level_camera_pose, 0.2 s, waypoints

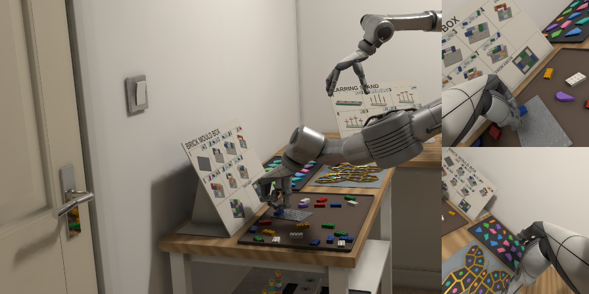R 427 231 2014, 0 100 0, -97 0 23, 104, tips 9 -10 133, 25 112 135, 7 113 135, -11 113 131. L 129 502 1586, 0 100 0, 80 0 -60, 0, tips 19 -44 122, 20 -59 124, 7 -47 80, -11 -43 71. Camera 528, -1 19 98, 100 6 0
R607558754500600500403500523104t500500500i500500500m500500500r500500500 L532626647500600500580500440000t500500500i500500500m500500500r500500500

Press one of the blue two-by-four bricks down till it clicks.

L532626646t500498499i500503498r500500499
